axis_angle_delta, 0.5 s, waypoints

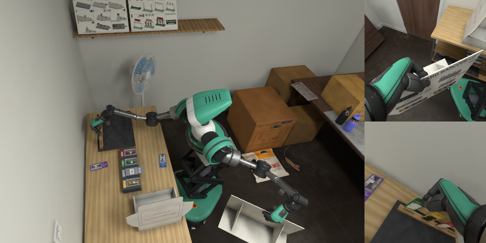R 684 -424 167, 7 -1 -100, 97 -24 7, 0, tips 15 41 125, 17 51 125, 6 44 69, -10 41 61, -21 40 56. L -15 624 228, 3 -56 -83, -83 -47 28, 0, tips 15 -39 124, 20 -51 125, 5 -52 125, -12 -49 122, -27 -48 109. Base. Camera 771 893 1553, -37 -60 -71, -88 46 7

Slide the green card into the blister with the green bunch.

right position: -8.7 15.8 1.8; rotation: -0.20 -0.97 -0.13 23.0; gripper: 0.0; thumb: 0.1 0.9 -0.2; index: 0.1 -0.3 -0.2; middle: 0.0 0.0 0.0; ring: 0.0 0.0 0.0; little: 0.1 0.0 0.1
left position: -0.1 0.0 0.0; rotation: -0.59 0.64 -0.49 0.1; thumb: 0.4 -2.8 -1.3; index: -0.2 2.1 -1.1; middle: -0.1 0.3 -0.1; ring: 0.1 0.5 -0.2; little: 0.0 0.0 0.0
